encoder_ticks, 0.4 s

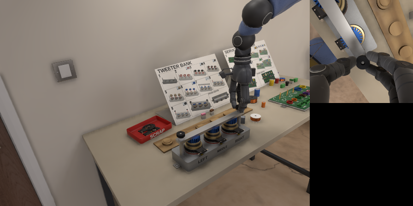R joints 135 30 -129 119 -60 27 -143, 659 -146 997, -1 0 -100, 72 -69 -1, 17, tips 0 -20 176, 15 19 177, -15 20 178. Torso joints 581. Base. Camera 296 594 1382, 71 -58 -40, -66 -74 -11
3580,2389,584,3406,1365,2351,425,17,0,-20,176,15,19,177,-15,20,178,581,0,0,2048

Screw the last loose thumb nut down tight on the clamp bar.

3551,2405,624,3400,1323,2342,912,2,0,15,156,15,-5,166,-15,-8,165,582,0,0,2048
